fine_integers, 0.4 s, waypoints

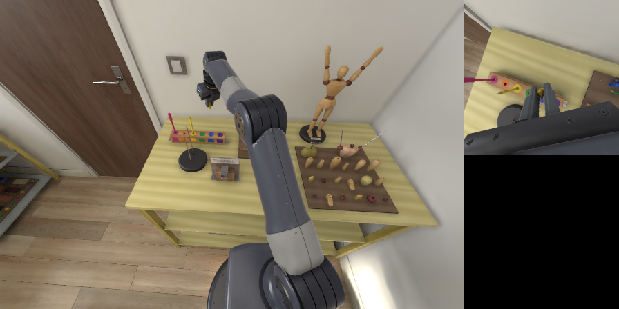R 702 311 205, 32 23 -92, 58 -81 0, 12. Base. Head 4 50. Camera 19 160 662, 64 4 -77, 7 -100 0
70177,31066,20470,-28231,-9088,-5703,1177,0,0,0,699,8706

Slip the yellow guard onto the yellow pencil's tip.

66174,39435,22472,-26302,-12319,-5829,808,35,61,7,699,8681
